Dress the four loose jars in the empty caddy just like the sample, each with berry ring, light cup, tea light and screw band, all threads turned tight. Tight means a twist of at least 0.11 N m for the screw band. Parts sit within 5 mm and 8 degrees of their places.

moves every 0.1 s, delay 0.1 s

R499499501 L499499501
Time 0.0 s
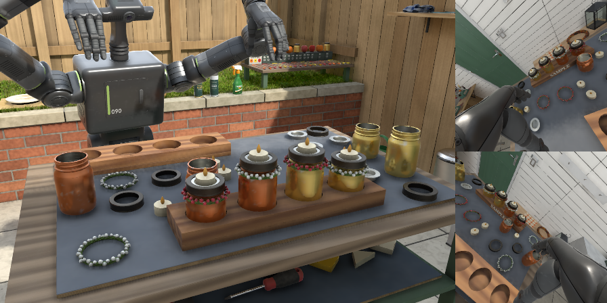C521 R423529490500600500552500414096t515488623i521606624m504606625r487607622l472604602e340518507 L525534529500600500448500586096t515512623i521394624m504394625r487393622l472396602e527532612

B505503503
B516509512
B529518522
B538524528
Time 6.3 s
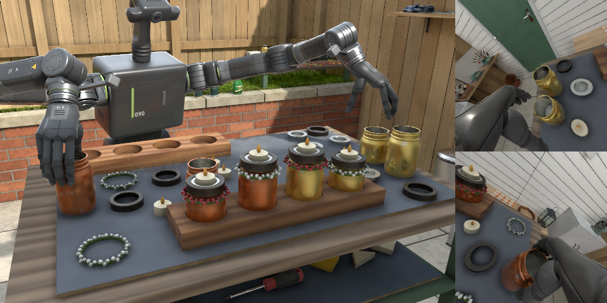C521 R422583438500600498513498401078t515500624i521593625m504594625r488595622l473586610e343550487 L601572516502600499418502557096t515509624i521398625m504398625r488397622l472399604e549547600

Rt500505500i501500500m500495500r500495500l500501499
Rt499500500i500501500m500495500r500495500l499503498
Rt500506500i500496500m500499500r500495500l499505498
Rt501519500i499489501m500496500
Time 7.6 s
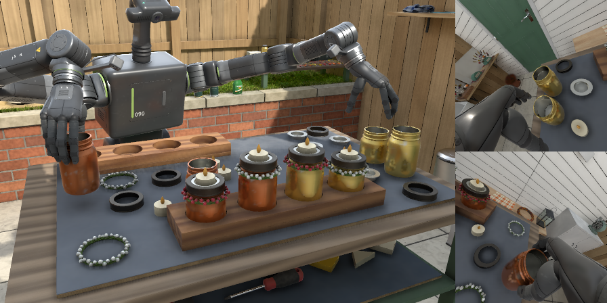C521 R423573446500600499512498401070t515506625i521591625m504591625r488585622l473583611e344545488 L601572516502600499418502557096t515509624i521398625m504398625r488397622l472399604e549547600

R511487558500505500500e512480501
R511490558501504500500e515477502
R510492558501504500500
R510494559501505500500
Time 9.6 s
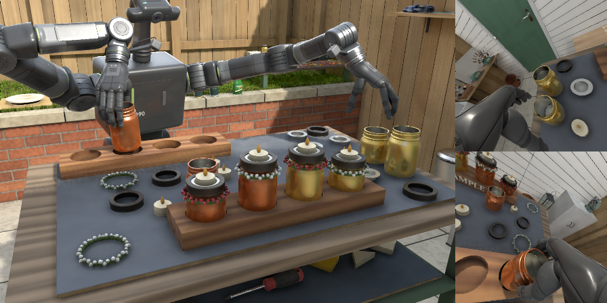C521 R433572500502600509496509401070t515506625i521591625m504591625r488584622l473584611e361527489 L601572516502600499418502557096t515509624i521398625m504398625r488397622l472399604e549547599

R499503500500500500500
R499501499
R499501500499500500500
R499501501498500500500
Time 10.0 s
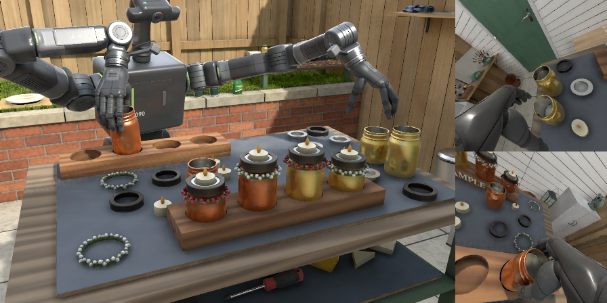C521 R433574500502599511496511401070t515506625i521591625m504591625r488584622l473584611e361528488 L601572516502600499418502557096t515509624i521398625m504398625r488397622l472399604e549547600

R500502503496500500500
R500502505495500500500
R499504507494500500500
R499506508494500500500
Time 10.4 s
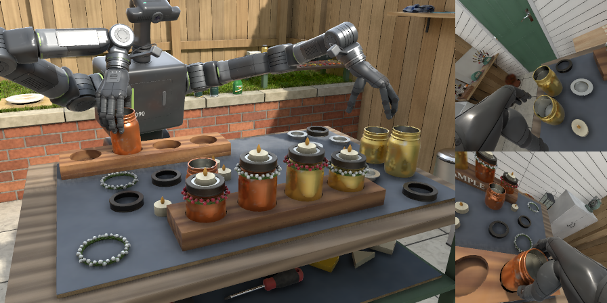C521 R433576500502600506496506400070t515506625i521591625m504591625r488584622l473584611e362528488 L601572516502600499418502557096t515509624i521398625m504398625r488397622l472399604e549547599

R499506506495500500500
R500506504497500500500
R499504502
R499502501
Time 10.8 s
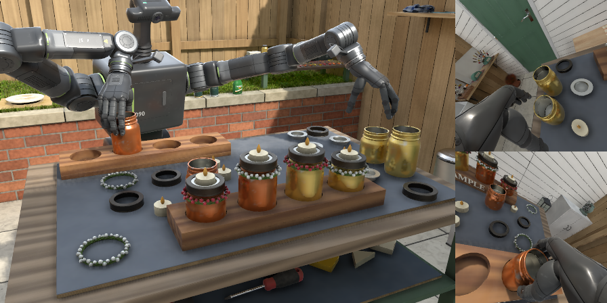C521 R433579502502600499496499400070t515506625i521591625m504591625r488584622l473584611e366526488 L601572516501600499418502557096t515509624i521398625m504398625r488397622l472399604e549547599

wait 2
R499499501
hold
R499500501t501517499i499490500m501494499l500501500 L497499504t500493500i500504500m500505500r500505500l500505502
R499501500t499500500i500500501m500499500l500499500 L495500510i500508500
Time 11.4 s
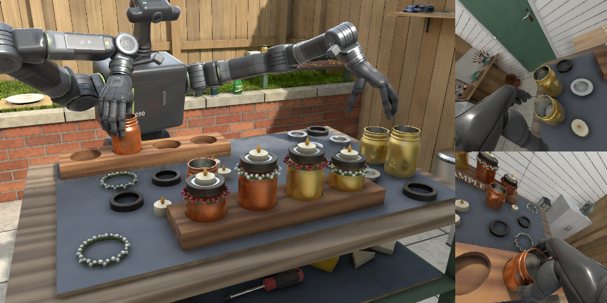C521 R433580502502600499496499400070t515506625i521591625m504591625r488584622l473584611e366526488 L601572516501600499418502557096t515509624i521398625m504398625r488397622l472399604e549547599

Rt500499500i500501500m500501500r500501500l500501500 L492502520t500494500i500504500m500505500r500505500
Rt500499500i500502500m500502500r500502500l500502499 L487506532t500497500i500503500m500505500r500504500
R499500501t500499500i500502499m500503500r500503500l500503499 L483512541t500493501m500502500
Rt500499500i500503500m500503500r500504500l500503499 L481519546t500499500i500501500m500502500l499497499
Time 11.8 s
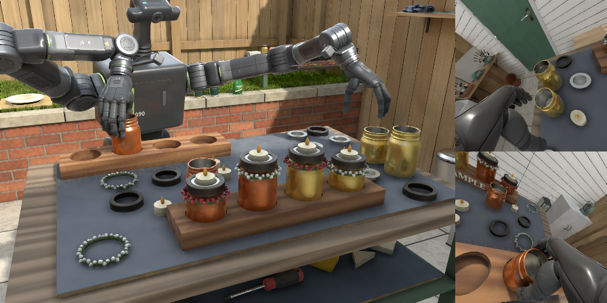C521 R433580502502600499496499400075t515502624i521593625m504592625r488585622l473585610e366526488 L598574523502600499418502557082t515501624i521404626m504404625r488403622l473408608e552549609

R499496501t500491500i500508500m500508500r500512500l499510497 L483526543i500501500e504515550
R499490500t500487499i500511499m500513500r500517500l499514495 L486532533e501514540
R499481500t500488498r500516500l500512495 L490531522
R499473500i500504499l500508496e496490508 L494524510
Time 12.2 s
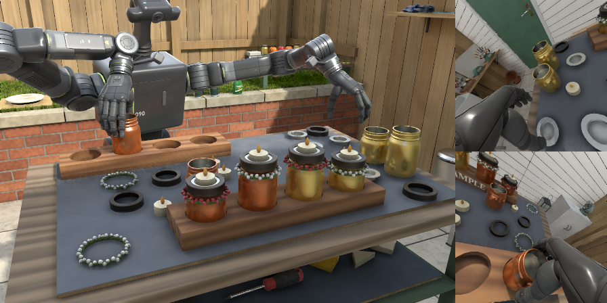C521 R433579503502600499496499400092t515494624i521601625m504601625r488598622l472595607e366526488 L592584540502600499418502556079t515500624i521406626m504406625r488405622l472405607e554556630

R499465498499501500500i500502500l500505497e496487510 L498513503
R499460496500503500500t500499500l500503498e497487510 L498505501
R499464489500507501500e502489508 L499500501
R500475480500513501500e505493504
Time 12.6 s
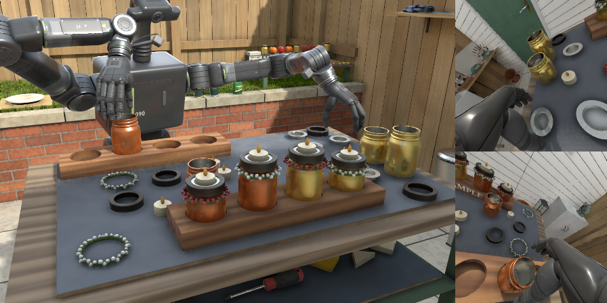C521 R433565502502600499494499400096t515488623i521606624m504606625r488607622l473602604e364521492 L591591543502600499418502557079t515500624i521406626m504406625r488405622l472405607e554558634

R501488473500518500500e507495502
R501500470500519500500e507496501
R500507470499519500500e508497500 L499497500500499500500
R500512471499519500500e510500497
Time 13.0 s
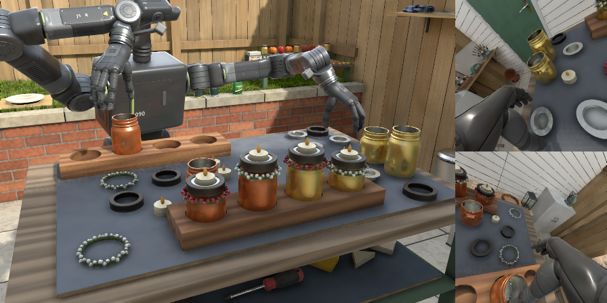C521 R434559492500600500472500404096t515488623i521606624m504606625r488607622l473601604e366519493 L591592543501600499418502557079t515500624i521406626m504406625r488405622l472405607e554558634

R500517471499519500500e511500498 L498498500500500500500
R501522471500519501500e513498499
R501530472500518500500e514503495 L499499500
R501539474500517500500e515505493
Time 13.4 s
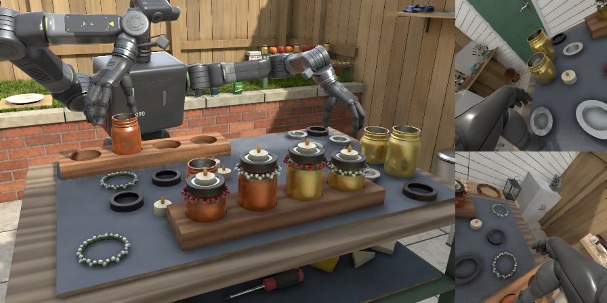C521 R435567479499600499447499415096t515488623i521606624m504606625r488607622l473601604e370519492 L591592543501600499417501556079t515500624i521406626m504406625r488405622l472405607e554559633

R499546480499513500500e515506493
R499546487499509500500e513509492
R499537494500505500500
R499526497
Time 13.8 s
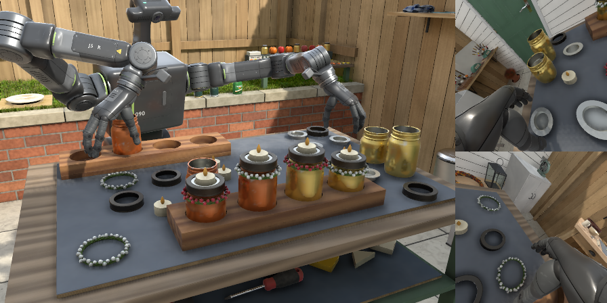C521 R435584471499600499432498427096t515488623i521606624m504606625r488607622l473601604e376521489 L591591543501600499417502556079t515500624i521406626m504406625r488405622l472405607e554558634

R499513499
hold
hold
R499499501
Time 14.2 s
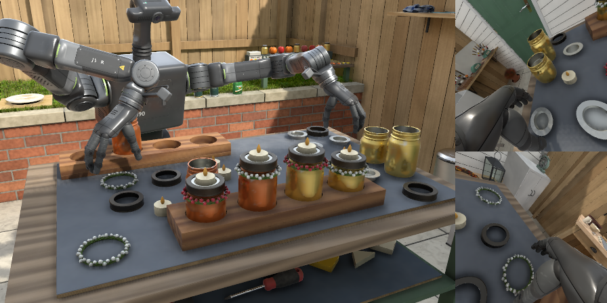C521 R435592470498600499430499428096t515488623i521606624m504606625r488607622l473601604e378524487 L591591543501600499417502556079t515500624i521406626m504406625r488405622l472405607e554558634

hold
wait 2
R498500499 L498499500
hold
hold
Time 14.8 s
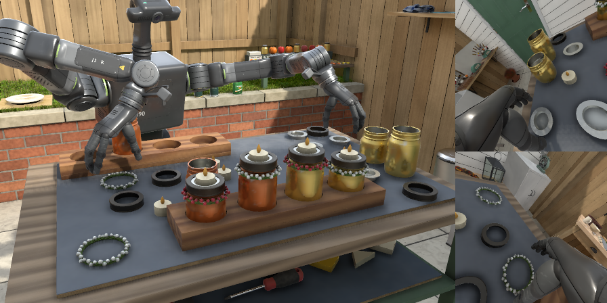C521 R435592470498600499430498428096t515488623i521606624m504606625r488607622l473601604e378524487 L591592543501600499417501556079t515500624i521406626m504406625r488405622l472405607e554558634

hold
L499498500
Rr500499500
Ri501500500m501500500r500479501l499497501
Ri502500500m502500500r501447486l503465504
Ri502500500r502438456l506442484
Rr502460447l505448459
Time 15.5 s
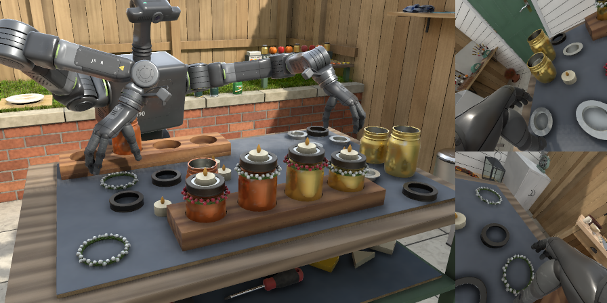C521 R435592470498600499430499428096t515488623i522606624m505606625r488580621l473590609e378524487 L591592543501600499417501556079t515500624i521406626m504406625r488405622l472405607e554558633

Rm501500500r501487461l503476453
Rl500496472
Rr500500495l500500490
Rl501501498
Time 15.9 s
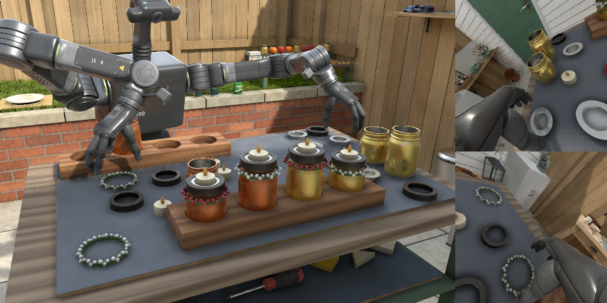C521 R435592470498600499430499428096t515488623i523606624m506606625r490540568l478539563e378524487 L591591543501600499417502556079t515500624i521406626m504406625r488405622l472405607e554558633

Rl501500499 Lt500502500i500498500r500502500
Lt500505500i501494500m500496500r500517498l501508502
Rl500500499 Lt500509500i502494500m501492500r501545480l503532501
Lt500510499i502494499m502490500r502551456l507554480
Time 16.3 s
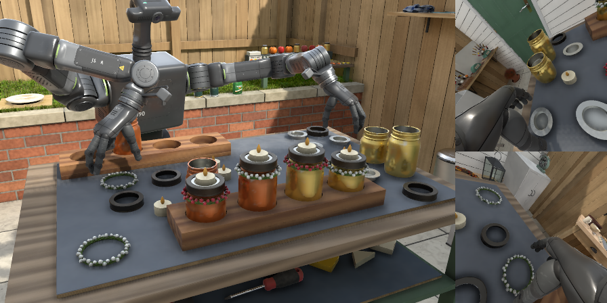C521 R435592470498600499430498428096t515488623i523606624m506606625r490540566l479539560e378524487 L591591543501600499417502556086t515504624i521401626m504404625r488417620l473411609e554558633

Li502494499m502492500r502532451l505546456
Lr501510470l503521454
Ll500502474
Lr500500498l499497492
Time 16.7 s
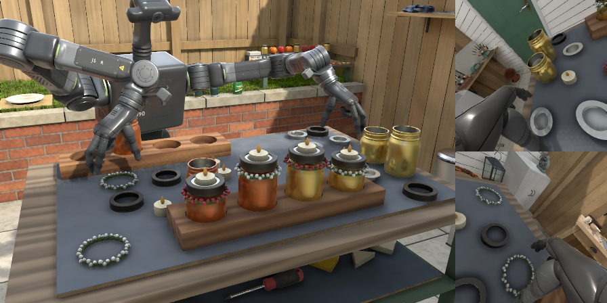C521 R435592470498600499430498428096t515488623i523606624m506606625r490540566l478539560e378524487 L591591543501600499417502556096t515512623i524395624m506394625r490460571l479462564e554558634

R499500500 L499500500t500498501i500506501m500502500r500500495l500499497
R499507501 L498506500t500492501i500508501m500508500
R499514501 L498513501t500489501i500507501m500512500l501500499
R499520501 L498519501t500493501i500505500m500505500
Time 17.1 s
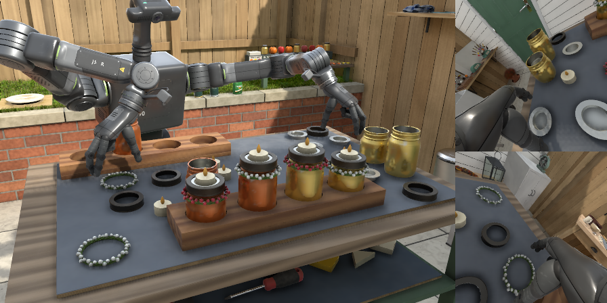C521 R435594470498600499430498428096t515488623i523606624m506606625r490540566l478539560e378525487 L590593542501600499417501556091t515507624i524401625m506399625r490460566l478461560e554559634

R499521500 L499521501t500496500i500504500m500504500
R499517501 L499517501t500493501i500504500m500503500l500500499
R499510501 L499510501t500499500i500501500m500502500l501500500
R499504501 L498503500t500495500i500503500m500503500
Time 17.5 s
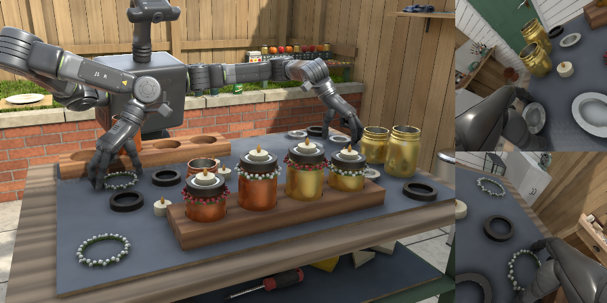C521 R435602470498600499430498428096t515488623i523606624m506606625r490540566l478539560e380528484 L591601543501600499417501556077t515499625i524407626m506406625r490460566l479461559e554562635

Lt500502500i500499500m501500500l500500501
L499501500i500499500m500499500
Lt500504500m500499500
Rt500503501i500494501m500496500 L499500500t500504499
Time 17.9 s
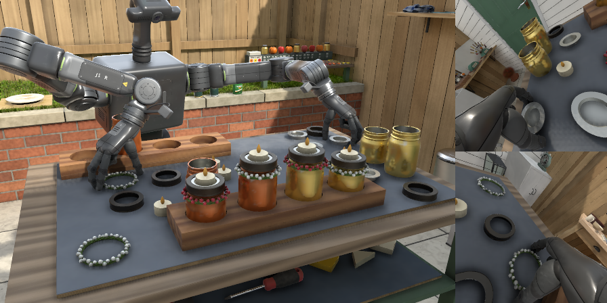C521 R435602470498600499430498428096t515488623i523606624m507607625r490540566l478539560e380529484 L591602543501600499417501556077t515498625i524406626m507406625r490460566l478461560e554562635

R499499500500500499500t500505501i500492501m500494500 L498497501
R499498500i500492501 L498494501t500504499
R499497500i500494500m500493501 Lt500501500
Rt500507501i500495500m500494501 Lt500499500
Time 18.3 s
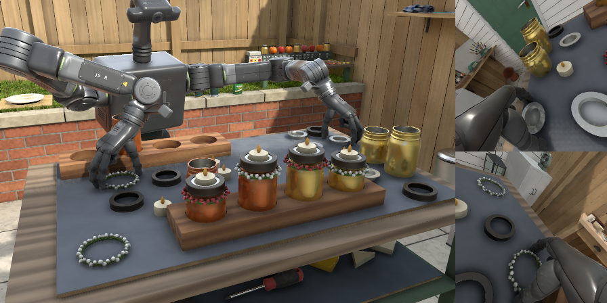C521 R436602470499600499430498428093t515491624i523597625m507602625r490540566l478539560e380529484 L590601543501600499417501556081t515502624i524406626m506406625r490460566l478461560e554562635

Rt500502501i501500500m500494500
Rm500495500
Rm500495500 Lt500499500
Rt500504501i499497500m500499500
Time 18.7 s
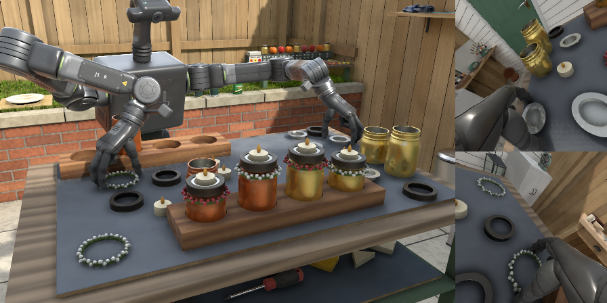C521 R435602470499600499430499428090t515492624i524597625m507596625r490540566l478539560e380529484 L590601543501600499417501556080t515501624i524406626m506406625r490460566l478461560e554562635

Rt500507501i499496500m500499500r500500498l501500498
Rr500500497
Ri500497501l501500497
Rt500505501m500498500r500500497
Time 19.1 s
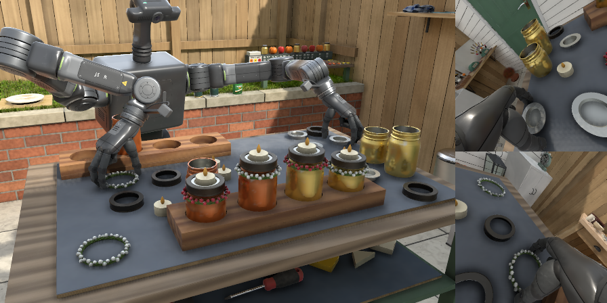C521 R435602470499600499430499428088t515493624i524596625m506596625r490540564l479539558e380529484 L590601543501600499417502556079t515500624i524406626m506406625r490460566l478461560e554562635

R499494500t500504501r500501498l500500498e501495503
R499486500
R499474500
R498463501r500501499l500501499
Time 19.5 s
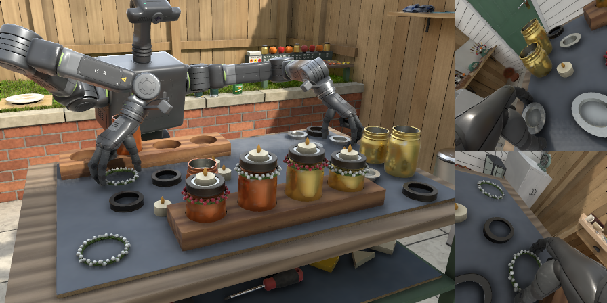C521 R436598470499600499430499428088t515493624i524596625m506596625r490541561l479539556e379527485 L590601543501600499417501556079t515500624i524406626m506406625r490460566l478461560e554562635

R498452502500499500500
R498445504e493480514
R499443509500497500500e493477517
R498445515500494500500
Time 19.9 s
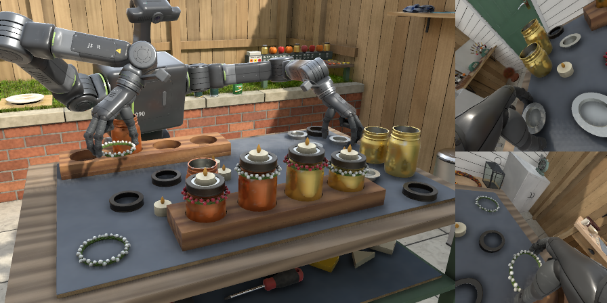C521 R435578471499600499431499428088t515493624i524596625m506596625r490541561l478540555e376521490 L590600543501600499417502556079t515500624i524406626m506406625r490460566l478461560e554562635

R497452525500489500500
R496462534500486500500
R496480542500483500500
R496495545500481500500
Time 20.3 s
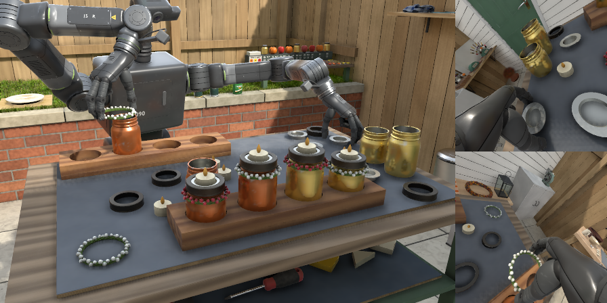C521 R435561482499600499444499417088t515493624i524596625m506596625r490541561l478540555e371513496 L590601543501600499417501556079t515500624i524406626m506406625r490460566l478461560e554562635

R496506544500482500500e492494508
R496510540500483500500e494494507
R497512529501488500500e498497504
R497511517501493500500
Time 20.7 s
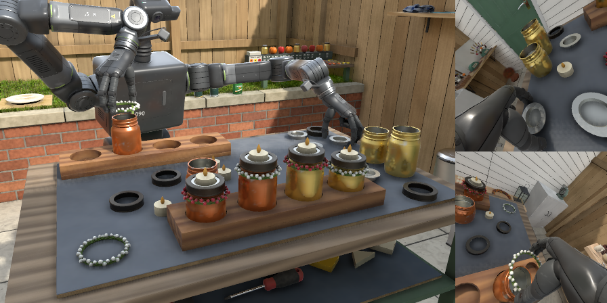C521 R433563499500600498467498406088t515493624i524596625m506596625r490541561l478540555e367510500 L590601543501600499417501556079t515500624i524406626m506406625r490460566l478461560e554562635

R498507506
hold
hold
hold
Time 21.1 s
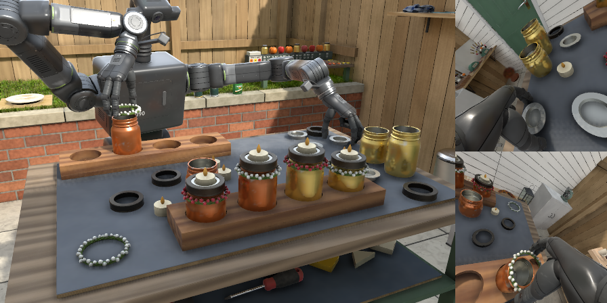C521 R433566502500600499470498405088t515493624i524596625m506596625r490541561l478540555e367510500 L590601543501600499417501556079t515500624i524406626m506406625r490460566l478461560e554562635

hold
R499505500
R499512499
R499518499
R499520499
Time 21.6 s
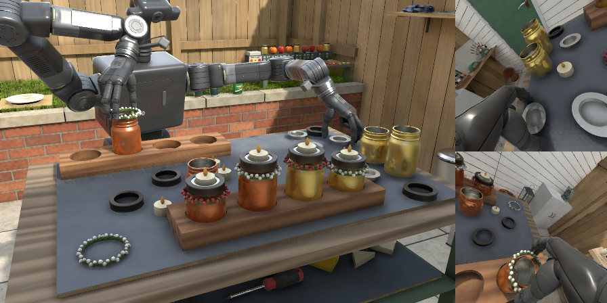C521 R433569502500600498470498405088t515493624i524596625m506596625r490541561l478540555e368511499 L590601543501600499417502556079t515500624i524406626m506406625r490460566l478461560e554562635

R499516500
R499510500
R498505501
hold
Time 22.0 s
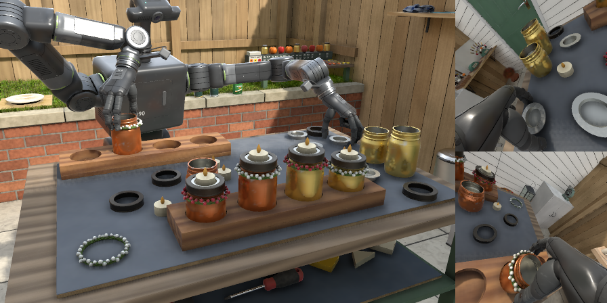C521 R433575501500600499470499405088t515493624i524596625m506596625r490541561l478540555e370513497 L590601543501600499417501556079t515500624i524406626m506406625r490460566l478461560e554562635

hold
R499499500
Rt500504501i500498500 Lt500496500i500502500m500503500
Rt500501500i500499500m500499500 Lt500494500i500504500m500505500
Rt500499500i500501500m500501500 Lt500494500i500504500m500505500
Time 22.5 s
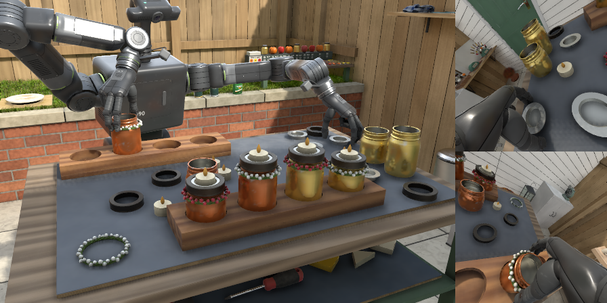C521 R433576502500600499470499405088t515493624i524596625m506596625r490541561l478540555e370513497 L590601543501600499417501556076t515498624i524407626m506407625r490460566l478461560e554562635

Rt500499500i500501500m500502500 Lt500494500i500504500m500505500
Rt500498500i500502500m500503500 Lt500495500i500504500m500505500
Rt500498499i500503500m500503500 Lt500495500i500504500m500505500
Rt500496499i500504500m500507500r500500501l500500501 Lt500495500i500504500m500505500
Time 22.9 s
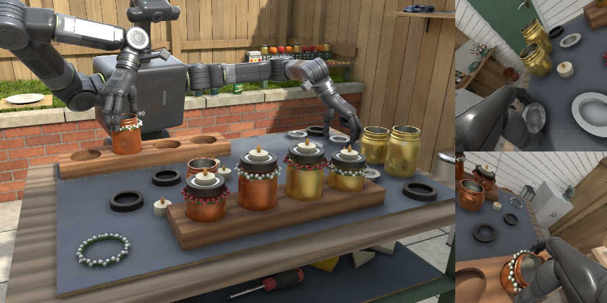C521 R433575502500600499470499405092t514491624i524598625m506598625r490541561l478540555e370513497 L590601543501600499417501556063t515491624i524413625m506414625r490460566l478461560e554562635

Rt500498499r500500502l500500502 Lt500495500i500505500m500505500
Rt501499500i499503500 Lt499500500i500505500m500500499
Ri499503500r500500502l500500502 Li500500499m500499500
Rm500501500r500500502 Lt500495500i500501500m500502500l501500499
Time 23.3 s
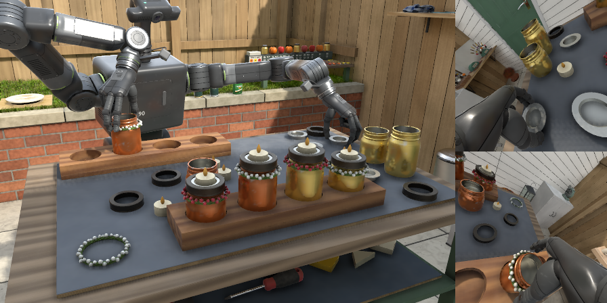C521 R433575502500600499470499405096t515488623i524603625m507604625r490541562l478540557e370513497 L590601543501600499417501556059t515491624i524417625m506416625r490460566l478461560e554562635

Rt500501500r500500502 Lt501493500m500503500r500500497l501500497
Rr500500502l501500501 L499497500t501494500
R498500500 L499492500i500502500m500504499r500500497l500500497
Rr500499501 L496486499r500499498
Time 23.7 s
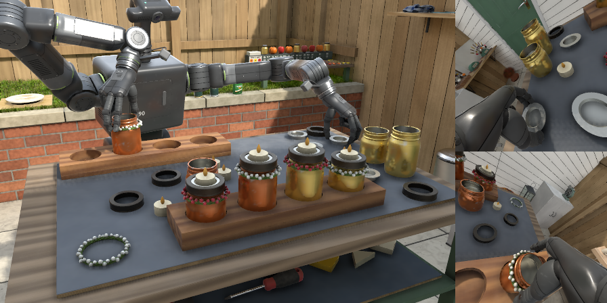C521 R433575502500600499470499405096t515489623i523603625m507605625r490541565l478540558e370513497 L590600543501600499417501556058t515489624i524416625m506416625r490460563l479461557e554562635

R499500500r500499501l500499501 L485481497500503500500r500499498l500499498
R499500500 L471480493500506500500m500503500
L457480490500508500500e499490498
R498498500 L448481487500510500500
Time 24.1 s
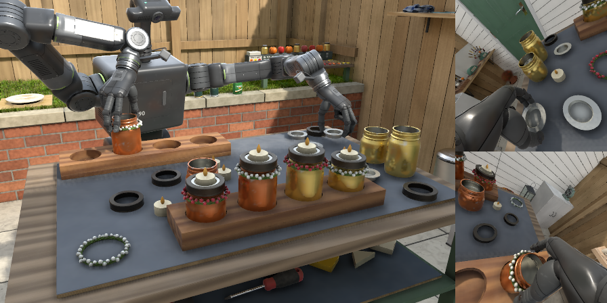C521 R433576501500600499470499405096t515489623i523603625m507605625r490540566l478539559e370513497 L583593541501600499420502561058t515489624i524416625m506416625r490459561l478460555e554560634

R498493500 L445483486500511500500
R499488500 L444486486500512500500
R500477500 L444486486500512500500
R500469498 L444486486500511500500e500488484
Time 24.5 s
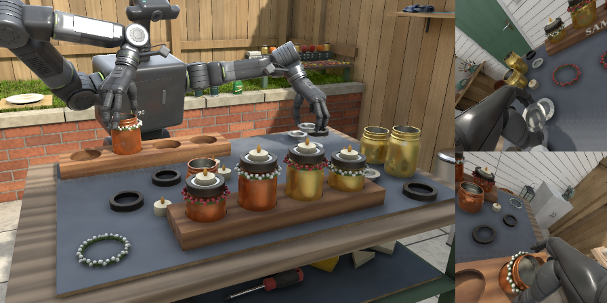C521 R433572501499600499470499405096t515489623i523603625m507605625r490540566l478539559e369512497 L561587535502600498431502572058t515489624i524416625m506416625r490459561l478460555e554557631

R502462489500499500500 L443486486501511501500
R505461477500498500500 L444487486501511501500
R509466464500497500500e498501500 L444486486500511500500
R512476455500497500500 L444487486500512500500
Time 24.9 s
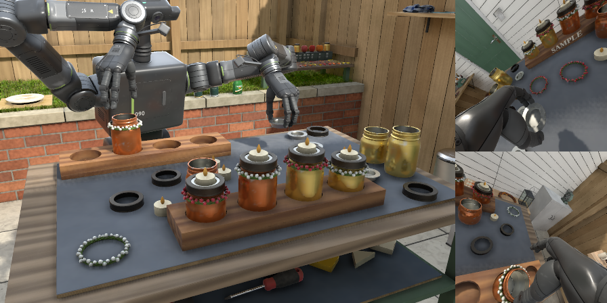C521 R435557495499600499472499404096t515489623i523603625m507605625r490540566l478539559e367511499 L538582529501600499443501582058t515489624i524416625m506416625r490459561l478460555e554552623

R514484450499497500500 L444486486500512500500e494484470
R515490449499497500500 L445487486500511501500e492483468
R515494448499496499500 L444487487500511501500e489483467
R515496448499496499500 L444487487500511500500e488485465
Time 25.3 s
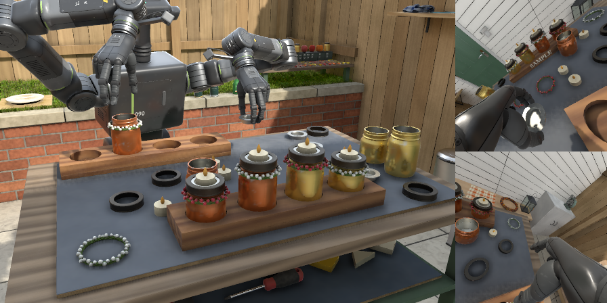C521 R441551474499600499476499403096t515489623i523603625m507605625r490540566l478539559e369514497 L515577523501600499457501591058t515489624i524416625m506416625r490459561l478460555e551545610

R515498448499496500500 L444486486499512500500e485484465
R515499449499497500500 L444486486500512501500
R514502453499497500500 L445487487500511501500
R513503459499497499500e517507493 L445487487500511500500
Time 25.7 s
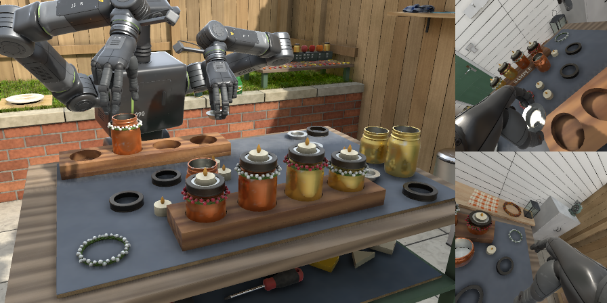C521 R447551453499600500481499402096t515489623i523603625m507605625r490540566l478539559e375517492 L492572517501600499473501596058t515489624i524416625m506416625r490459561l478460555e545539595

R510505471 L444487487499511500500
R506506484 L444486487499512500500
R503504495 L445486488500511500500e469485469
R501501500499499500500 L445486487500511501500
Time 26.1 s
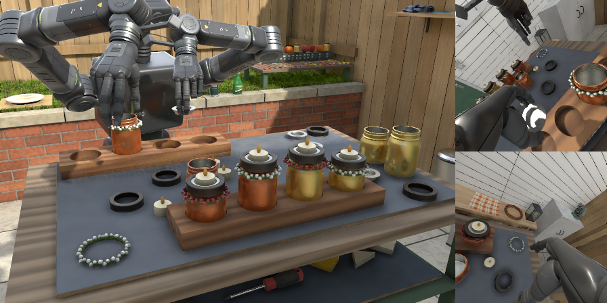C521 R451553442500600499483499401096t515489623i523603625m507605625r490540566l478539559e380520490 L469567511501600499489501599058t515489624i524416625m506416625r490459561l478460555e534533580

L445487487500511501500
L446488488500512501500
L449488488499511500500
L454489490499509500500e467492482
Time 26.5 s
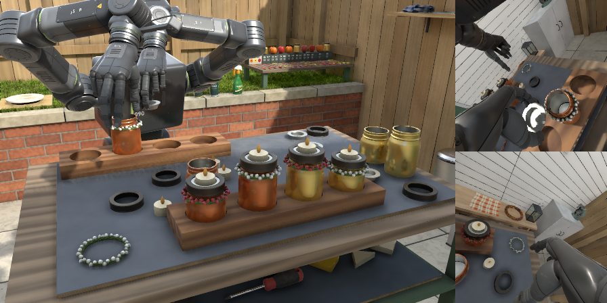C521 R451553441499600499484499401096t515489623i523603625m507605625r490540566l478539559e380520490 L446562505500600499505501600058t515489624i524416625m506416625r490459561l478460555e519528567

R501498502 L466491493499507500500e474489491
L480493496499504501500e483487499
L492496499499502501500e492491502
hold
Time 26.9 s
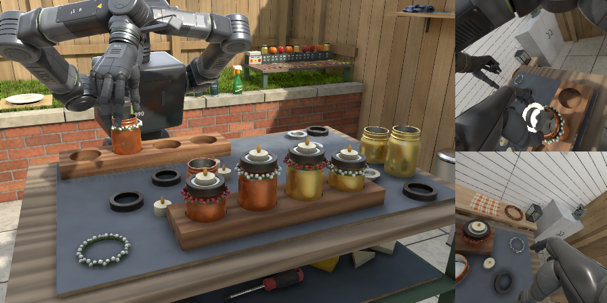C521 R451553441500600499484499401096t515489623i523603625m507605625r490540566l478539559e380520490 L433559502500600499514501599058t515489624i524416625m506416625r490459561l478460555e508524563

hold
hold
hold
hold
L501499502
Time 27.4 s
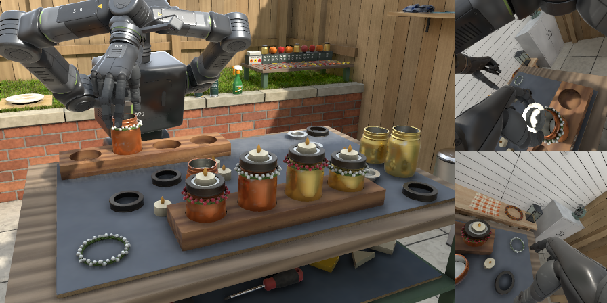C521 R451553441500600499484499401096t515489623i523603625m507605625r490540566l478539559e380520490 L433559502500600498514502599058t515489624i524416625m506416625r490459561l478460555e507523563

R501498503 L502499503
hold
hold
hold
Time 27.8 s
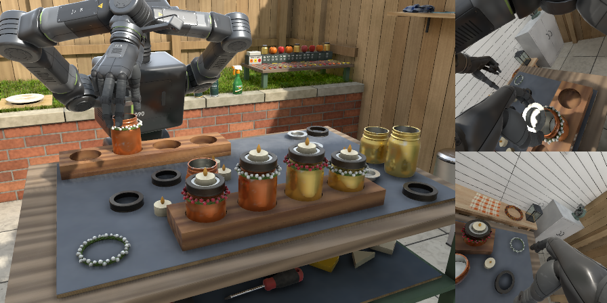C521 R451553442500600499484499401096t515489623i523603625m507605625r490540566l478539559e380520490 L434559502500600498514502599058t515489624i524416625m506416625r490459561l478460555e508523564

L499503502
L499506502e499497502
L499508502e499494504
L500507502500500500500e499494504
L499508503e499498501
